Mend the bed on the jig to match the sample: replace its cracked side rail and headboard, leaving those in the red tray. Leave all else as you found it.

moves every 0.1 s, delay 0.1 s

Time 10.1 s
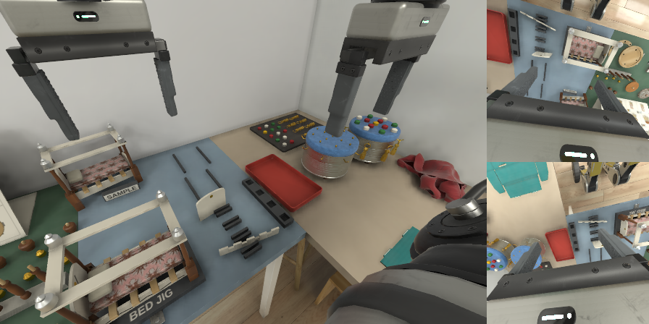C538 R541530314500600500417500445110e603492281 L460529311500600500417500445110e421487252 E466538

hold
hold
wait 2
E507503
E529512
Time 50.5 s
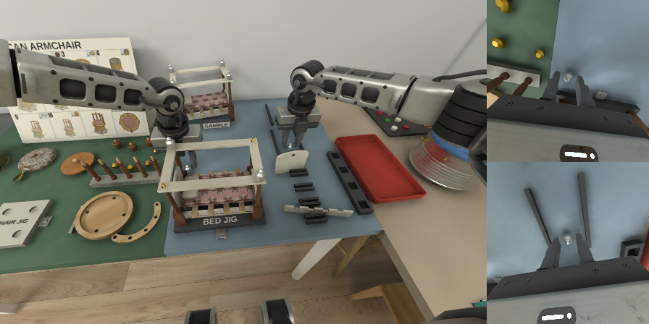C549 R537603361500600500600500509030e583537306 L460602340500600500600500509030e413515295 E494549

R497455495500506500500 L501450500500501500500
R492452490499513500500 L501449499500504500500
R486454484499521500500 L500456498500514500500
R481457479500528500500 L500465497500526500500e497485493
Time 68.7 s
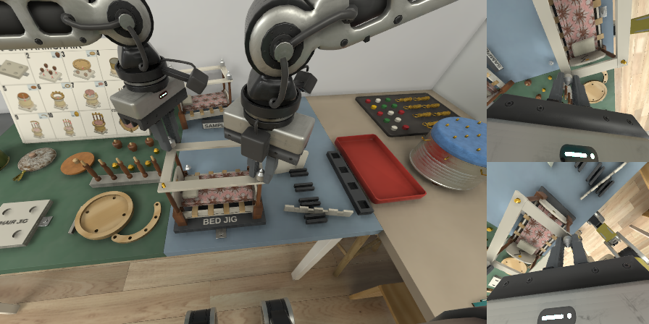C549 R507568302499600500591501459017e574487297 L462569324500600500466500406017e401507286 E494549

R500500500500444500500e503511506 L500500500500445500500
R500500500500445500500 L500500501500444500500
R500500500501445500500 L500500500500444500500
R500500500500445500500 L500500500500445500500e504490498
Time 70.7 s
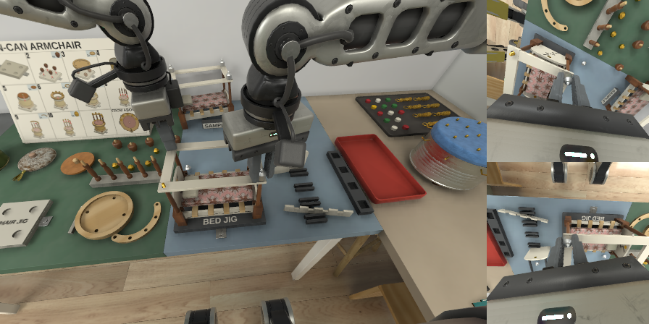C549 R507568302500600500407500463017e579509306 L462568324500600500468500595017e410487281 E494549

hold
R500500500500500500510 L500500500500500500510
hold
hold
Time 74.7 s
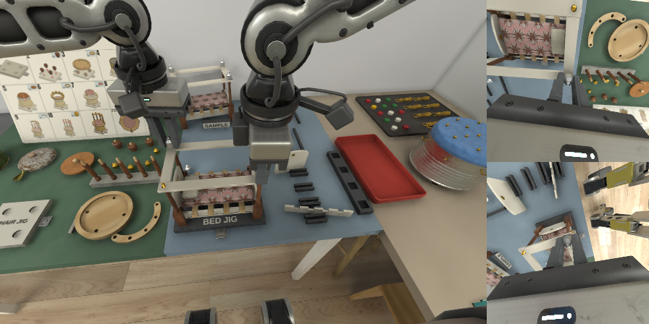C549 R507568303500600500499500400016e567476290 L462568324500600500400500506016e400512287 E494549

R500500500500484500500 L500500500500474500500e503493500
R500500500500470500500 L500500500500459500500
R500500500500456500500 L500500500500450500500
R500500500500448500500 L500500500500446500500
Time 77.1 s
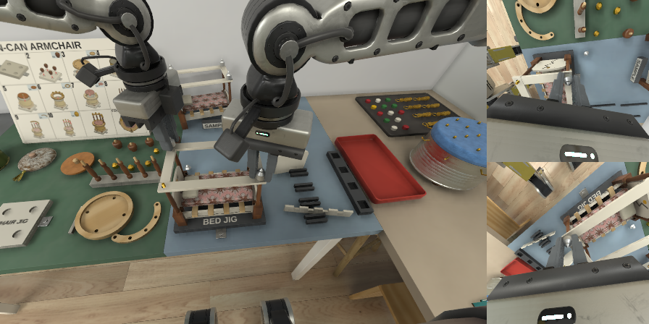C549 R507568303500600500402500521016e578506305 L462568324500600500514500599016e407491282 E494549

R500500500500453500500 L500500501500464500500
R500499500500466500500 L500498500500477500500
R500495500500484500500e500497499 L500495500500490500500
R500494500 L500494500
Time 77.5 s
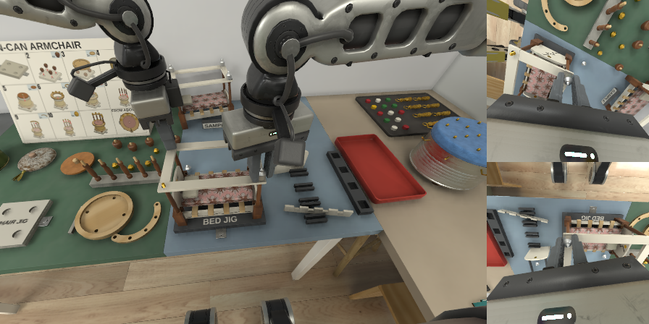C549 R507568302500600500407500463016e579510306 L462568324500600500467500595016e410488281 E494549

hold
L500499500
hold
hold
R500494500500501500500 L500494500500501500500
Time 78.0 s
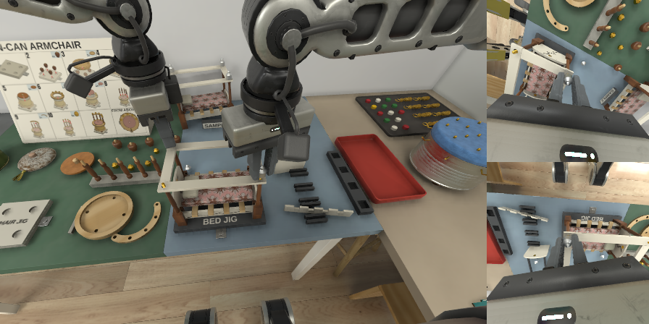C549 R507566303500600500407500462016e579508306 L462566324500600500467500595016e410487281 E494549

R501489502500504500500 L501489501500504500500
R504490507500512500500 L502490505500513500500
R508495512500522500500 L504495508500524500500
R512500519500533500500 L506499512500536500500e505507509
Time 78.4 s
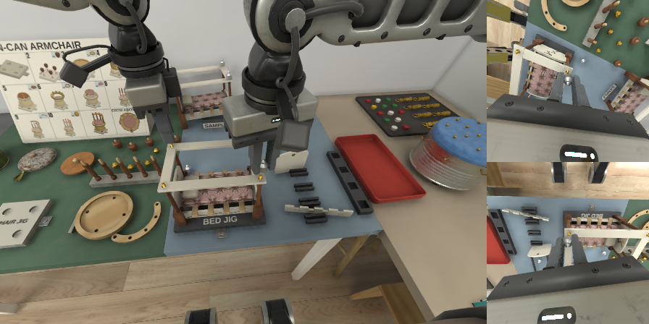C549 R507563304500600500405500470016e580507305 L462563325500600500476500597016e409487281 E494549

R514503525500542500500 L507501515500545500500
R516505528500547500500 L508502516500550500500
R517506528500549500500e511499494 L508503517501552500500
R517506528500550500500e510497494 L508502517501552500500
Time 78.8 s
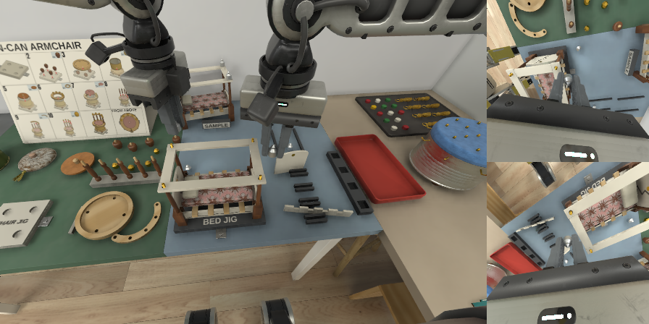C549 R513564314500600500404500529016e585508303 L465563331500600499538501592016e412492285 E494549

R517505528501550500500 L508502516500551500500
R517506528500550500500 L507506515500547500500
R517506529500550500500 L506512513500541500500
R516505529500550500500 L504524510501531500500
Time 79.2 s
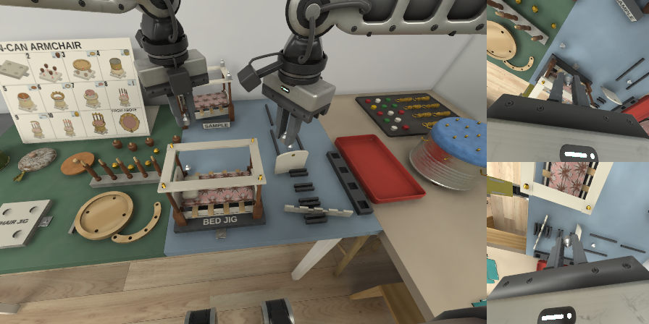C549 R521567326500600500451500587016e589508301 L469565338500600500591500541016e415499291 E494549

R517505528500550500500e501499499 L503535506501520500500
R517506528500550500500e500498499 L501545503500510500500
R517505528501550499500 L501551501
R516505528501550499500 L500554500
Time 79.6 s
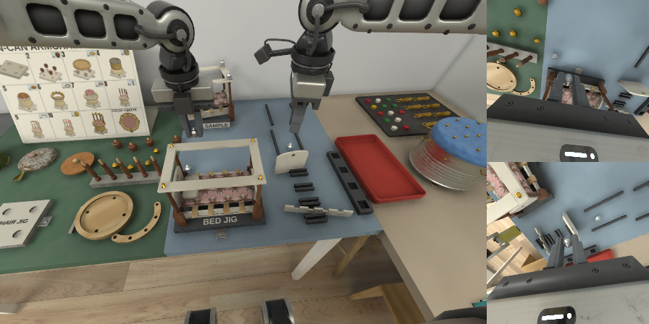C549 R529569339499600499524501597016e590508300 L470579341500600500600500509016e417508295 E494549

R516507527500549500500 L499552500e505523507
R514515524500546500500 L499545500
R511525518500543500500 L500535500
R506537510501536500500 L500524500
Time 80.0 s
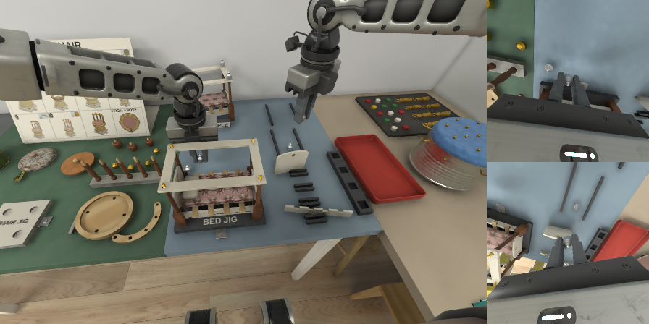C549 R536573350500600500583500556016e588509301 L470602341500600500600500509016e419519298 E494549

R503546504501529500500 L500514500
R500550501500520500500e495518506 L500506499
R500550501500512500500
R500542500500506500500 L500500500
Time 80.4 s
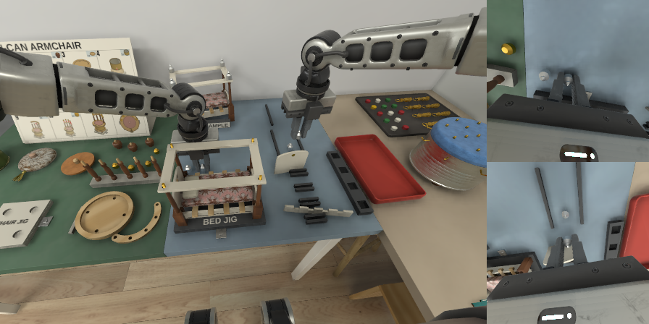C549 R538595353500600500599500512016e586519305 L470609341500600500600500509016e420523299 E494549

R500533500
R500522500
R499514500
R500506500
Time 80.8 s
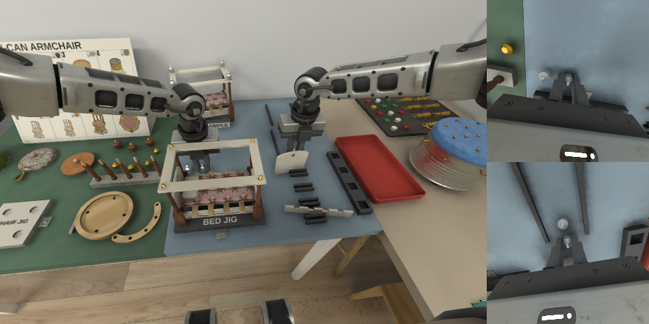C549 R538608353500600500600500508016e584524306 L470609341500600500600500509016e420523299 E494549

hold
hold
R500500500500500500514 L500500500500500500514
hold
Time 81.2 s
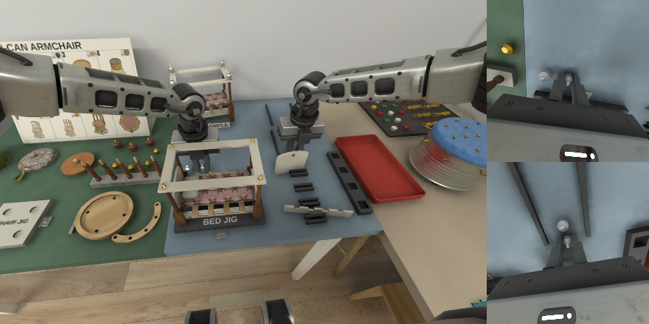C549 R538609353500600500600500509016e584525306 L470609341500600500600500509016e420523299 E494549

hold
hold
R500497500 L500497500
R500491500 L500491500
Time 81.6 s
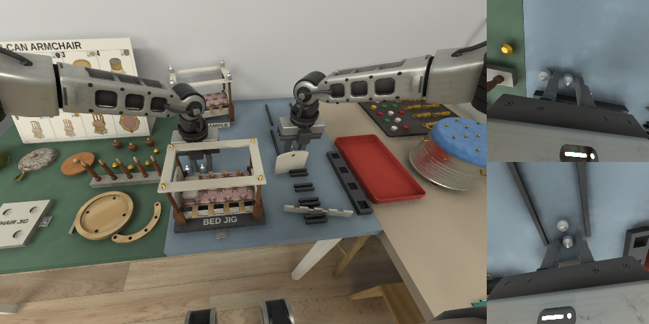C549 R538609353500600500600500509030e584525306 L470609341500600500600500509030e420523299 E494549

R500480500 L500479500
R500469500 L500466500
R498459498500498500500 L500456500
R496453495500496500500 L500450500
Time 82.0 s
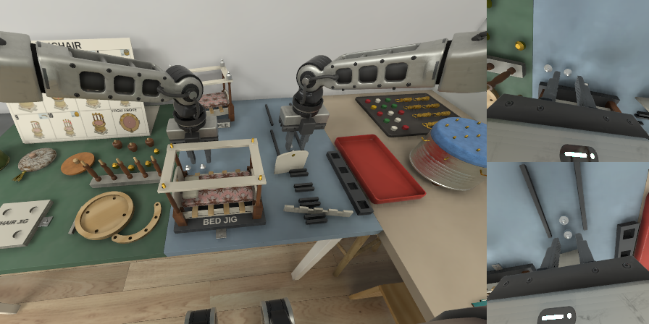C549 R537599353500600500600500509030e586521305 L470598341500600500600500509030e419518298 E494549

R491452490500490500500e502474494 L495450498500505500500
R484457482500481500500 L486454496500513500500
R478462474500474500500 L474463492499524500500
R475466471500470500500 L462473488499535500500
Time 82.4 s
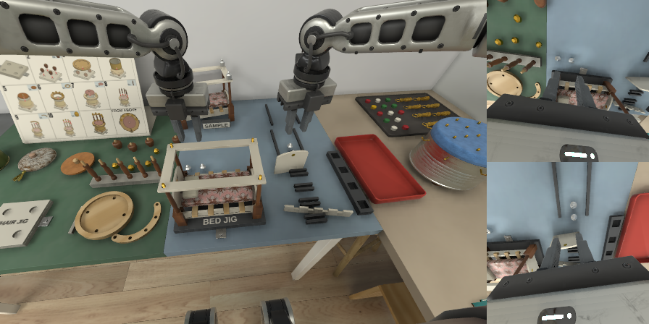C549 R532579347499600500595500530030e587511302 L466577339500600501600500495030e414508294 E494549

R472469469500469499500 L454481486500542500500e462495475
R470472468499469499500 L451485485500545500500e462498472
R469477467499469500500 L451485485500546500500e465501471
R467483465500470500500 L451485485500547501500
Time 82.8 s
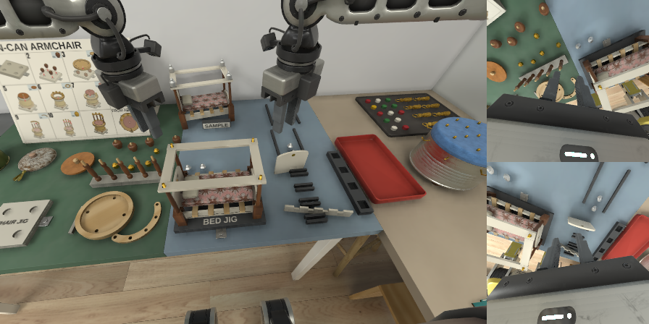C549 R520565333500600500572500570030e585504302 L446568333500600500578500437030e398505283 E494549

R465490464500471500500 L453486486500545501500
R463495464499473500500 L457487487499541500500
R463499464499474500500 L466490490499533500500
R463501464500474501500e469494506 L477493493500522501500
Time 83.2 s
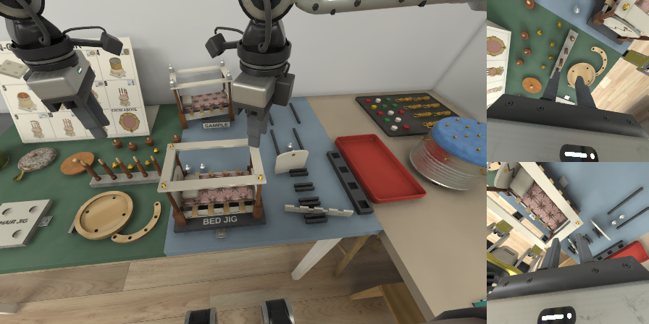C549 R502561316501600500531500595030e573500305 L425562327501600500520500402030e383508268 E494549

R465501466500475501500 L488496496500512501500
R467500469500478500500
R474500475499482500500 L499500501499501500500
R483500484499488500500
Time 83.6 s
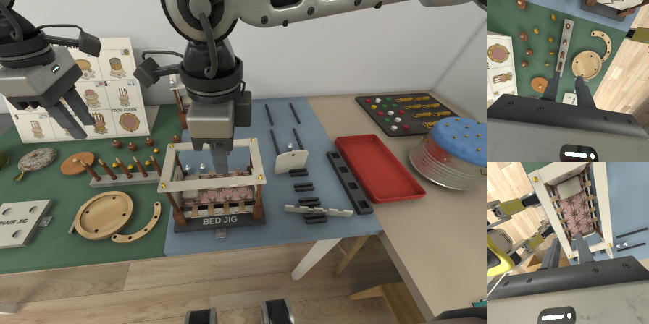C549 R489562304500600501500499600030e562498306 L422561326500600500509500400030e381508266 E494549

R492500492500494500500 L500500500500500500500
R497500497500498501500
hold
hold
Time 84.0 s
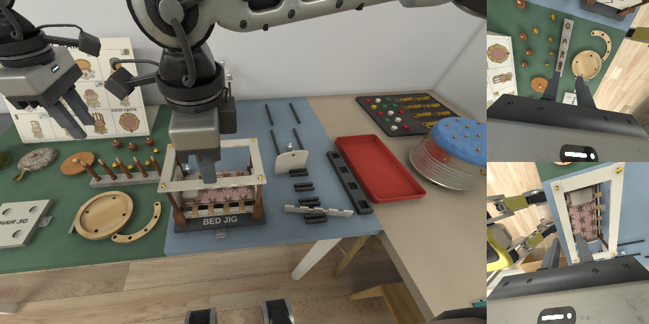C549 R485561300500600500491500600030e557498307 L422561326500600500509500400030e382508266 E494549

hold
R500504500
R500510500
R500517500
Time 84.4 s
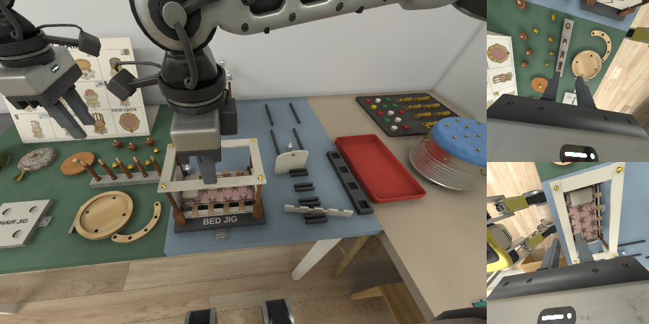C549 R485563300500600500492500600030e557499307 L421561326500600500509500400030e382508266 E494549

R499521500
R500518500
R500512500
R500506500
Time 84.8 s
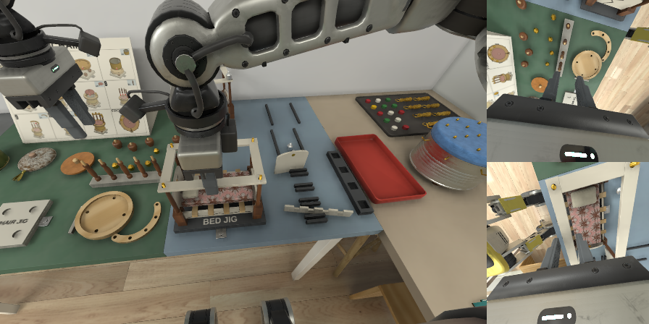C549 R485570300500600500492500600030e556503309 L422561326500600500509500400030e382508266 E494549

hold
hold
R500500500500500500470
hold
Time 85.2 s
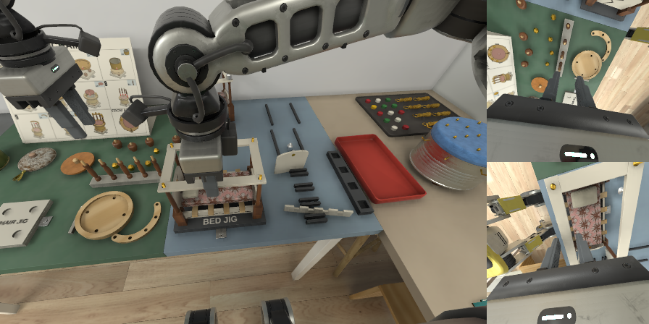C549 R485571300500600500492500600030e556503309 L422561326500600500509500400030e382508266 E494549

hold
hold
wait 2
R500494501
R500487501
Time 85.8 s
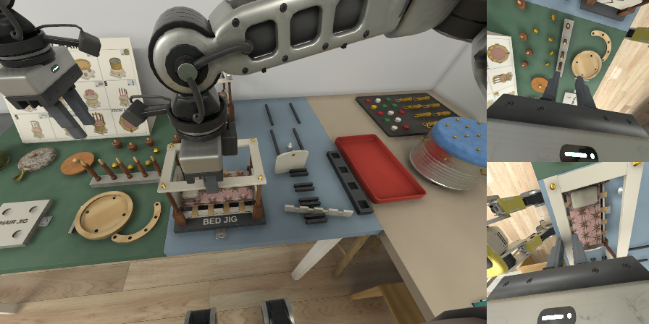C549 R485571300500600500492500600017e556503309 L422561326500600500509500400030e382508266 E494549

R501478501
R502473503
R507480511
R514490520
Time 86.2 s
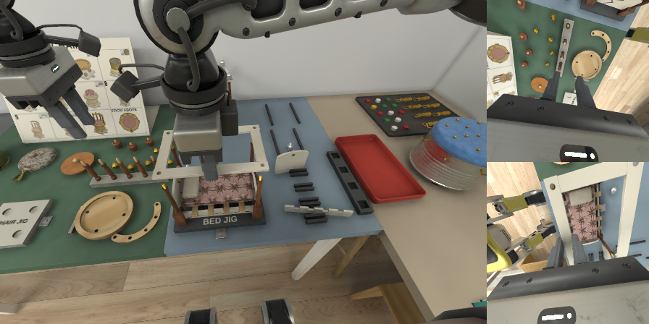C549 R486562302499600500492500600017e557500307 L422561326500600500509500400030e382508266 E494549

R522497531
R527500539e524506499
R529502543e524506498
R529502544 L501501500500500500503
